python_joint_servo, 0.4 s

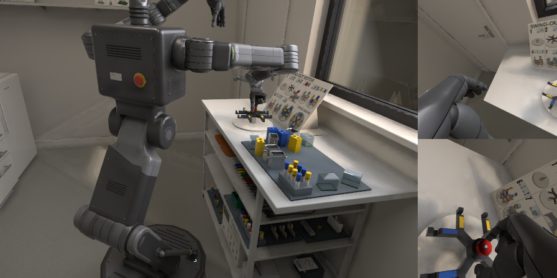R joints 87 48 -110 89 53 -45 63, 576 -271 928, 0 1 -100, 100 -2 0, 25, tips 15 21 124, 15 78 126, 6 44 74, -10 40 66, -21 39 59. L joints 107 -4 -58 67 56 -110 59, 501 -69 1338, 0 0 -100, -100 0 0, 96, tips 15 12 123, 21 -106 124, 4 -106 125, -13 -107 122, -28 -104 102. Torso joints 374. Base. Camera -804 -638 1367, 83 38 -41, 43 -90 4
right.servo_j([1.524, 0.839, -1.914, 1.548, 0.926, -0.777, 1.100])
right.gripper.move(0.025)
right.move_thumb(0.015, 0.021, 0.124)
right.move_index(0.015, 0.078, 0.126)
right.move_middle(0.006, 0.044, 0.074)
right.move_ring(-0.010, 0.040, 0.066)
right.move_little(-0.021, 0.039, 0.059)
left.servo_j([1.870, -0.066, -1.004, 1.173, 0.984, -1.925, 1.028])
left.gripper.move(0.096)
left.move_thumb(0.015, 0.012, 0.123)
left.move_index(0.021, -0.106, 0.124)
left.move_middle(0.004, -0.106, 0.125)
left.move_ring(-0.013, -0.107, 0.122)
left.move_little(-0.028, -0.104, 0.102)
torso.move(0.374)
base.move(0.000, 0.000, 0.000)

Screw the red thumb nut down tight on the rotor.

right.servo_j([1.520, 0.837, -1.910, 1.510, 0.955, -0.763, 1.059])
right.gripper.move(0.020)
right.move_thumb(0.015, 0.022, 0.124)
right.move_index(0.014, 0.069, 0.125)
left.servo_j([1.868, -0.062, -1.004, 1.176, 0.985, -1.924, 1.028])
base.move(0.000, 0.000, -0.001)
